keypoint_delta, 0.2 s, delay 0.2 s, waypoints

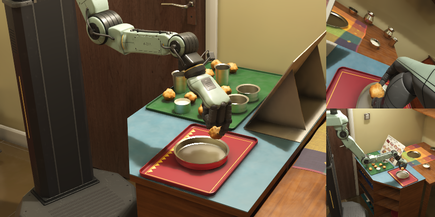R 130 769 1424, 0 100 1, 60 1 -80, 19, tips 19 30 149, 20 83 150, 8 52 81, -13 49 72. Camera 861, -2 44 90, 100 3 0

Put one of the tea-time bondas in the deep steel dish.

R482522437508500485492499510t500503500i500497499m500500500r500500501
